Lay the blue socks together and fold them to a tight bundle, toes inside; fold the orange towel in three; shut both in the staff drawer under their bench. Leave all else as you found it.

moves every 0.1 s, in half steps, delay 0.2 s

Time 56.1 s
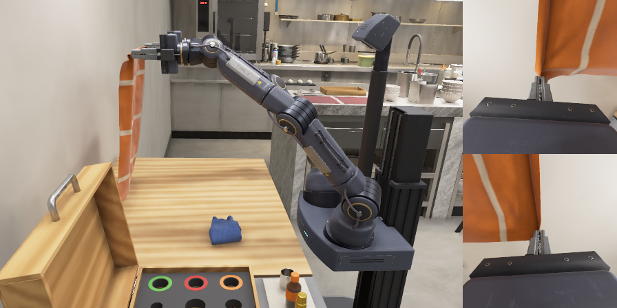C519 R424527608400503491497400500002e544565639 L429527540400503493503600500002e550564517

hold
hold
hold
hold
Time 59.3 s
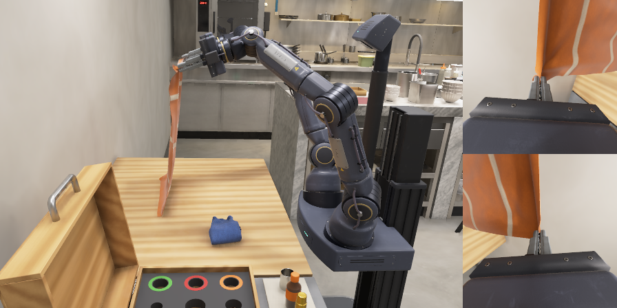C519 R462537611409540492460408497002e577552650 L468538543409540494540592503002e577551502

R614554514504502461500 L615552500502498462500
R610568514506502460500 L610566500502498462500
R601582513505502463500 L601578500501498464500
R589594512504502465500 L587592498500498467500
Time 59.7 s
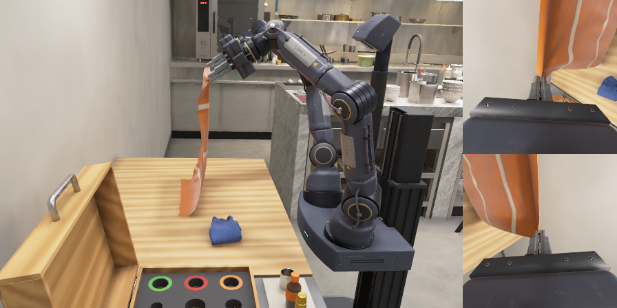C519 R486547613421562493439421496002e594549649 L491547544422562495562578505002e587549498

R580602512506502469500e577494467 L576600498501498469500
R574608512506500471500e570496466 L572604500502498471500
R571608511505500472500e559500471 L570606499501498473500
R573610511502502471500 L572610498501498473500
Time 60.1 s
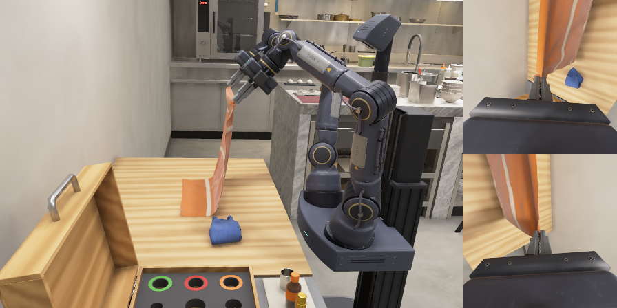C519 R503566614437577495423437494002e611548643 L509566546437578496578563505002e596548494

R573610511505502472500 L570608499501498473500
R573608511505500472500 L570606499500498471500
R573606511504500470500 L572606498501498469500
R573604511505500467500 L572604500501498469500
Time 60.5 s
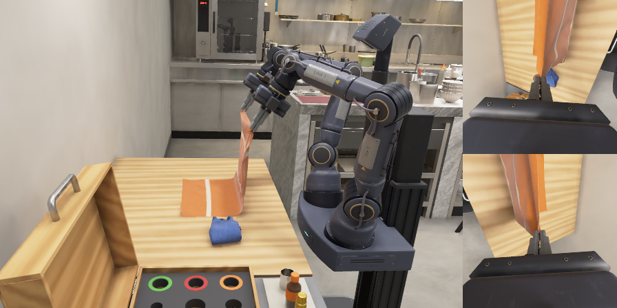C519 R518589615453588496412453493002e621549639 L523589547453588498588547506002e604548491

R577602511506500464500 L574604499500498467500
R580600512506500464500e507500492 L577602500501498464500
R577594511506500464500e499498494 L576594498501498464500
R563576508504500470500e490498498 L563576498500498471500
